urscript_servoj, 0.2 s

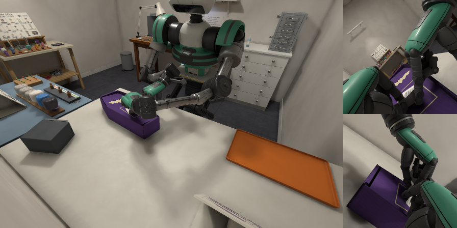R joints 38 10 -59 117 -24 -99 62, 478 21 845, 33 -6 -94, 93 -15 34, 70, tips 15 -12 123, 15 102 125, 6 44 74, -10 41 66, -21 39 59. L joints 68 13 -40 53 105 -92 -89, 557 -1 875, -10 -47 -88, 39 79 -47, 0, tips 15 -41 124, 17 -52 126, 6 -44 71, -10 -41 63, -21 -40 57. Torso joints 198. Base. Camera 917 463 1272, -66 -47 -59, -59 80 3
servoj([0.6584, 0.1792, -1.0382, 2.0376, -0.4227, -1.7334, 1.0743]) # right
rq_move(68) # right
set_thumb([0.015, -0.012, 0.123]) # right
set_index([0.015, 0.102, 0.125]) # right
set_middle([0.006, 0.044, 0.074]) # right
set_ring([-0.010, 0.041, 0.066]) # right
set_little([-0.021, 0.039, 0.059]) # right
servoj([1.1856, 0.2272, -0.6911, 0.9218, 1.8326, -1.6136, -1.5537]) # left
rq_move(255) # left
set_thumb([0.015, -0.041, 0.124]) # left
set_index([0.017, -0.052, 0.126]) # left
set_middle([0.006, -0.044, 0.071]) # left
set_ring([-0.010, -0.041, 0.063]) # left
set_little([-0.021, -0.040, 0.057]) # left
set_torso([0.198])
set_base([0.000, 0.000, 0.0000])

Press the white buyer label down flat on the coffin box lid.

rq_move(66) # right
set_thumb([0.015, -0.013, 0.123]) # right
set_index([0.015, 0.106, 0.123]) # right
set_ring([-0.010, 0.041, 0.065]) # right
set_little([-0.022, 0.039, 0.059]) # right
set_thumb([0.017, -0.060, 0.117]) # left
set_index([0.020, -0.035, 0.118]) # left
set_middle([0.006, -0.044, 0.069]) # left
set_ring([-0.010, -0.041, 0.061]) # left
set_little([-0.020, -0.040, 0.056]) # left
set_base([0.000, 0.000, 0.0001])
